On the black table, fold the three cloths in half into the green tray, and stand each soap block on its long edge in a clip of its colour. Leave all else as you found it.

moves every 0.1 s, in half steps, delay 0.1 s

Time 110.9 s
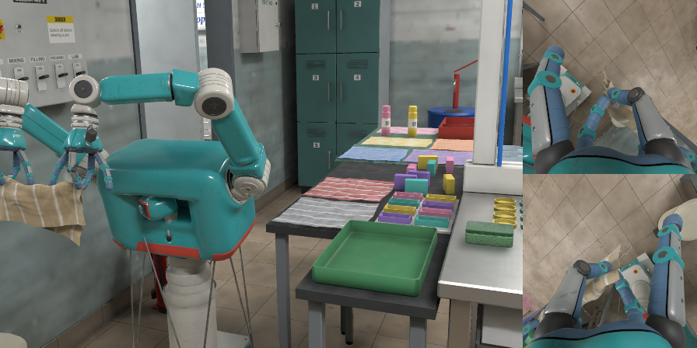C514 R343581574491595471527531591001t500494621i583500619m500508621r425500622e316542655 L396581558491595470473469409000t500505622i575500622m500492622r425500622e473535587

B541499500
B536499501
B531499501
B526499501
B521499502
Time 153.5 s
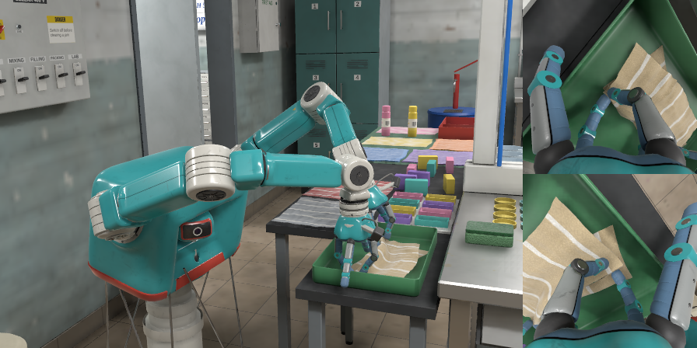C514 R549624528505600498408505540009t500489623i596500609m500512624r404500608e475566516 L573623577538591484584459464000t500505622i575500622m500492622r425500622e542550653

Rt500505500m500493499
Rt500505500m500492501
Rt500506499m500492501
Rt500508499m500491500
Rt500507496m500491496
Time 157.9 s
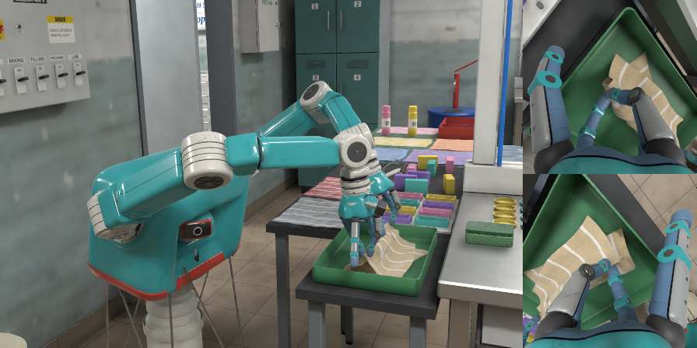C514 R553612526515599494409516539000t500492626i589500615m500504627r417500618e474560518 L576613576535592485585462463000t500505622i575500622m500492622r425500622e542550653

R507478497498500495500 L507474497
R509474496497500493500 L509472496
R512472497497500493500 L510470498
R512470497497500493500 L510470498
R512470497497500493500 L511470495499500498500
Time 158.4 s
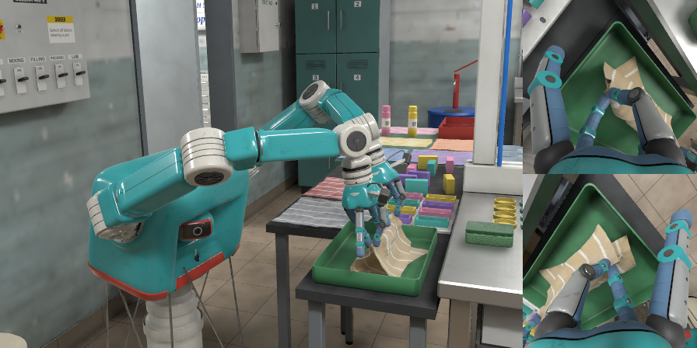C514 R556606525521598492411522539000t500492626i589500615m500504627r417500618e474559520 L579607575535592485585462463000t500505622i575500622m500492622r425500622e541549652

R513470494497500493500 L511470495
R513472494497500493500 L511468495
R511470495497500493500 L511468495
R511470495497500493500 L511470495499500498500
R512470497497500493500 L512470497
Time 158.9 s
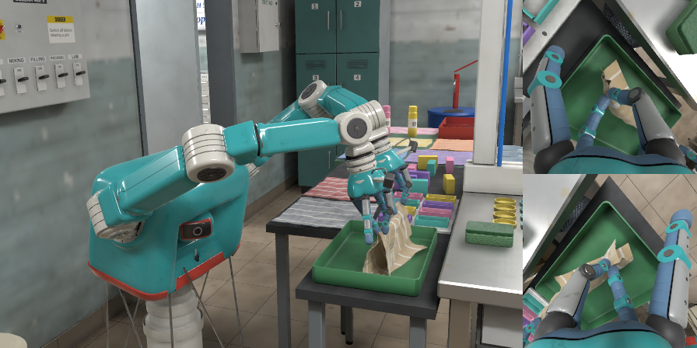C514 R560599524527596489412529538000t500492626i589500615m500504627r417500618e474558522 L582599573536592485585461463000t500505622i575500622m500492622r425500622e540549650

R514470496497500493500 L511468495
R513470494497500493500 L511468495
R511470495497500493500 L511470495499500498500
R511470495497500493500 L512470497
R511472495498500495500 L510470498
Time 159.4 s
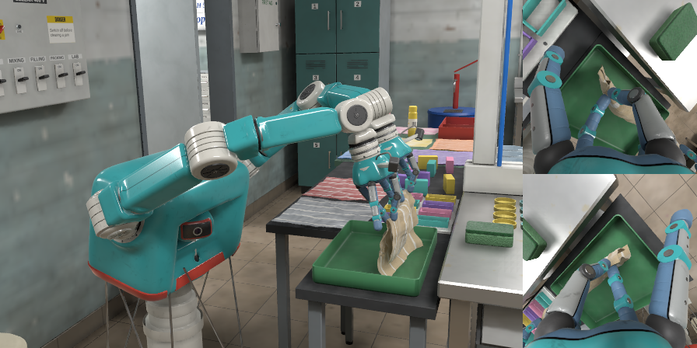C514 R564591522533593486414536537000t500492626i589500615m500504627r417500618e475557526 L585592572537592484584460463000t500505622i575500622m500492622r425500622e539549647

R509476496498500495500 L509474496
R508480499498500495500 L507480497499500498500
R506484499 L504484498
R502490499 L502488499
R500494500
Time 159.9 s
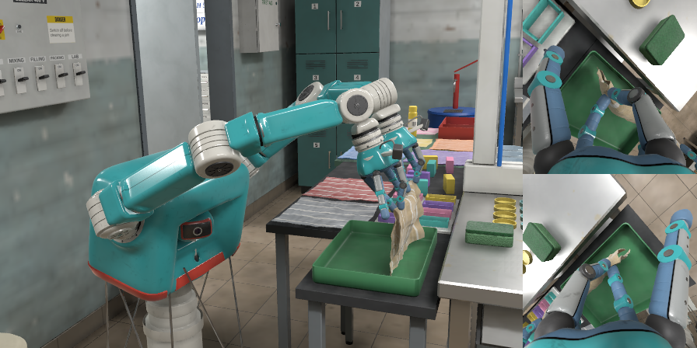C514 R566586521537591484416540536000t500492626i589500615m500504627r417500618e477557529 L588586571537591484584459463000t500505622i575500622m500492622r425500622e538549644

hold
hold
hold
L498496501
hold
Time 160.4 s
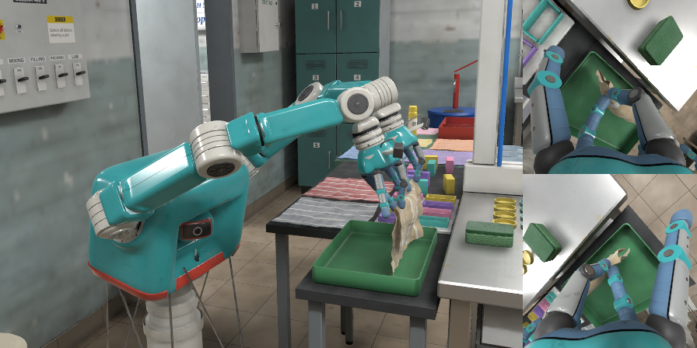C514 R567585521537592484416540536000t500492626i589500615m500504627r417500618e477557530 L588586571537591484584459463000t500505622i575500622m500492622r425500622e538550644

R500498500 L500496500
R502498499499500498500 L502498499
R507500497 L507500497
R513500494 L511502495499500498500
R515504495497500499500 L513502494
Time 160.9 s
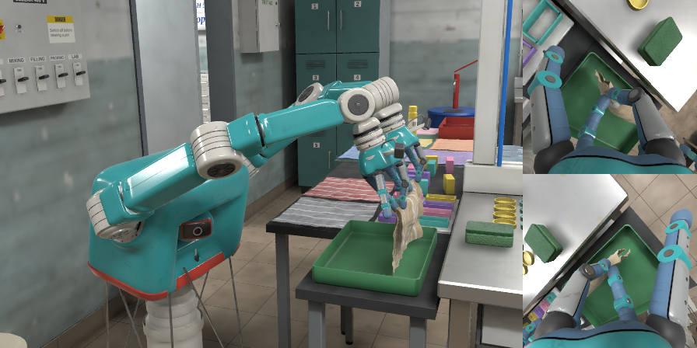C514 R568586520538591484416541536000t500492626i589500615m500504627r417500618e478558530 L589586571537591484584459464000t500505622i575500622m500492622r425500622e538550643

R515504495 L515504494499500498500
R508504494499500498500 L511506495
R504510498 L506510499
R497510499 L496510502499500498500
R493510503 L491510504
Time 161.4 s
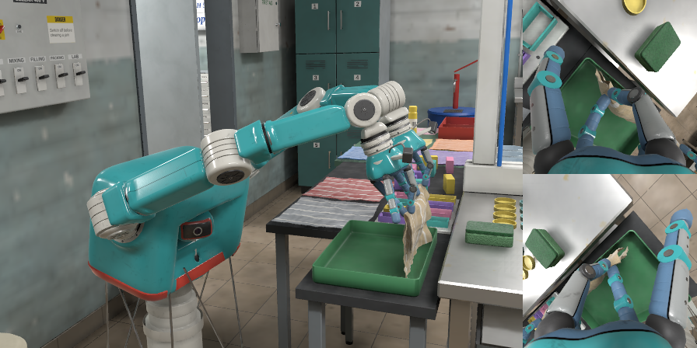C514 R571588519539591484417542536000t500492626i589500615m500504627r417500618e482562534 L593588569538591484583458464000t500505622i575500622m500492622r425500622e539553641

R489510505 L489510505
R487510506 L489510505
R487510506 L489510505
R487510506 L490508507
R487510506 L490510507e497492508
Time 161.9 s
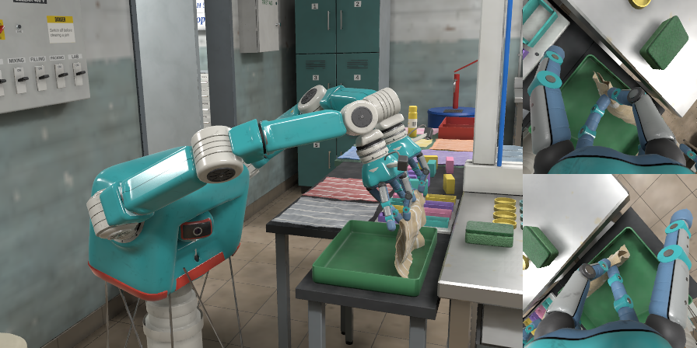C514 R569592520539591483417542536000t500492626i589500615m500504627r417500618e478559527 L590592570539591483583458464000t500505622i575500622m500492622r425500622e540552644

R489510505 L489512505
R493510503 L491510504
R496510502 L496508502
R500510500 L502508499
R505508498 L504508498
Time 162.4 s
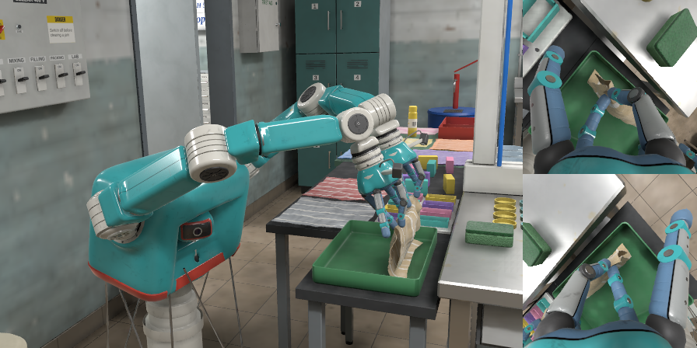C514 R567596521539591483417542536000t500492626i589500615m500504627r417500618e475558524 L589596571539591483583457464000t500505622i575500622m500492622r425500622e540550646

R507506497 L505506498
R507504497 L507506497
R507504497 L507504497
R506504499 L507504497
R506502499 L505504498
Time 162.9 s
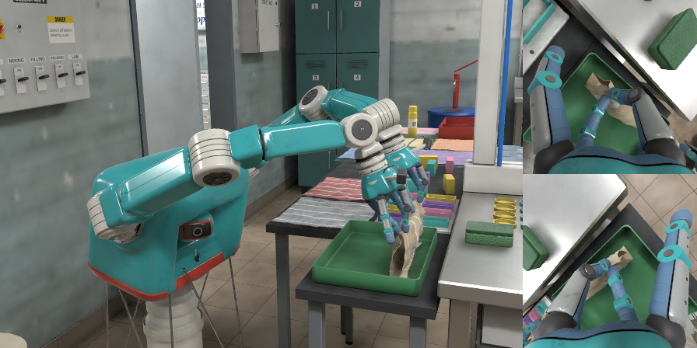C514 R569598520539591483417542536000t500492626i589500615m500504627r417500618e477561525 L591598570539591483583458464000t500505622i575500622m500492622r425500622e541552645

R505502498 L504502498
R504502498 L504500498
hold
L500498500
hold
